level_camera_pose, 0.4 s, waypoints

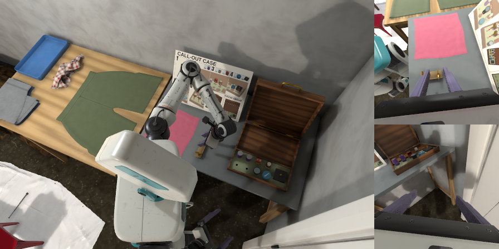R 68 1305 125, 63 56 53, 38 37 -85, 128. L -20 1210 521, -43 88 19, 40 0 92, 44. Base. Camera 2114, -7 89 45, 100 8 0
R517826281563556553538537415128 L495803380457588519540500592044 B500500500

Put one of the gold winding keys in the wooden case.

L496809381457588519540500592021
